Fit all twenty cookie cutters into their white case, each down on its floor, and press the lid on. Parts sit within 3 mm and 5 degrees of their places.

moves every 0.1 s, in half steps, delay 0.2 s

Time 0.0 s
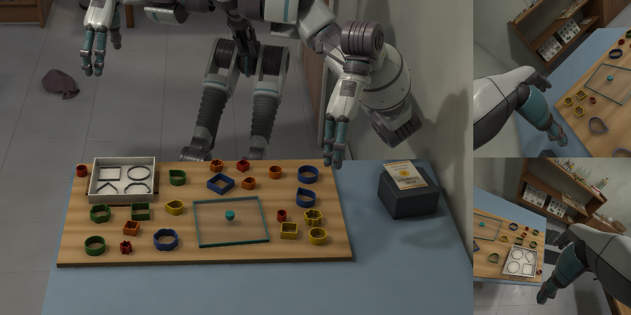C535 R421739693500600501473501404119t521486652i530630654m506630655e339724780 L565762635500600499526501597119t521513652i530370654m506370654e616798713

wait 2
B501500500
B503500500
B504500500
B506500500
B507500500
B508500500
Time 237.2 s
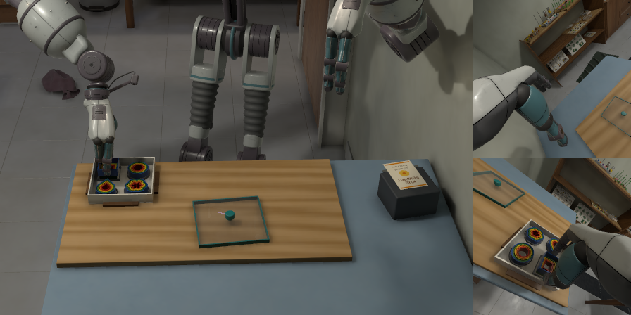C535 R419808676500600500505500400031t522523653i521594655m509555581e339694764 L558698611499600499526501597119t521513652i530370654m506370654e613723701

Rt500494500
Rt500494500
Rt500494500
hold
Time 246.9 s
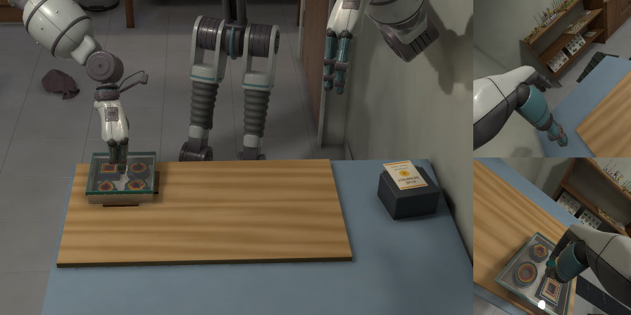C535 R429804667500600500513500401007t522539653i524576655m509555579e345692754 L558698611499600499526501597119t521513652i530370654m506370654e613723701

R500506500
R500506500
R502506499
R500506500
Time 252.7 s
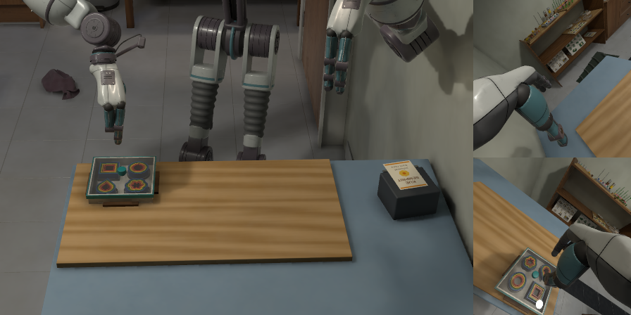C535 R429777667500600499513499401031t521523653i522593655m509555593e341676759 L558697611499600499526501597119t521513652i530370654m506370654e613723701

hold
hold
hold
hold
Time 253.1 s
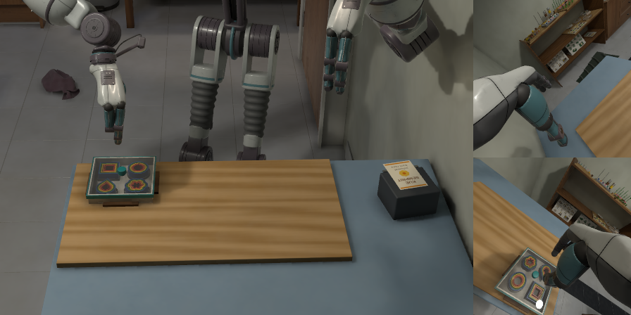C535 R429777667500600499513499401031t521523653i522593655m509555593e341676759 L558698611499600499526501597119t521513652i530370654m506370654e613723701

done
